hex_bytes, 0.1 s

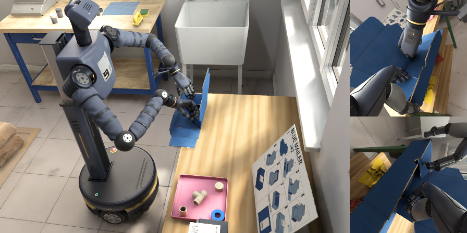R -4 1136 1282, 57 67 -48, 48 20 85, 0, tips 16 46 120, 19 59 125, 4 55 125, -12 53 122, -28 55 109. L -46 1121 1459, 11 99 -2, -61 8 79, 72, tips 15 -3 125, 21 -91 126, 5 -91 125, -12 -92 121, -28 -91 109. Base. Camera 1961, -6 65 75, 100 9 0

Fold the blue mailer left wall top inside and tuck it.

800800800800800800FFF80D8017FF8008008007F280E8098008008008008008007D580C8107D28178CB2E980080080080080080080080080080B81A802800800800800800800
